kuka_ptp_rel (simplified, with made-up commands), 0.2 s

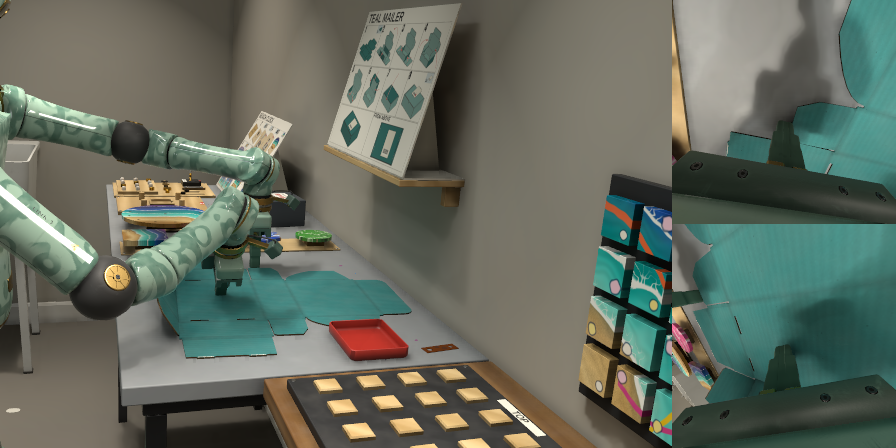R joints 52 10 -44 82 91 -102 78, 522 19 16, 1 54 -84, 0 -84 -54, 0. L joints 83 19 -79 53 105 -103 63, 624 188 15, 1 3 -100, -5 -100 -3, 0. Torso joints 305. Base. Camera 292 -1301 468, 32 92 -23, 95 -31 7

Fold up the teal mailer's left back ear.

R: PTP_REL {A1 0.02, A2 -0.03, A3 0.00, A4 -0.08, A5 0.00, A6 0.02, A7 -0.05}
L: PTP_REL {A1 1.52, A2 0.03, A3 0.45, A4 0.87, A5 2.00, A6 -2.47, A7 0.76}
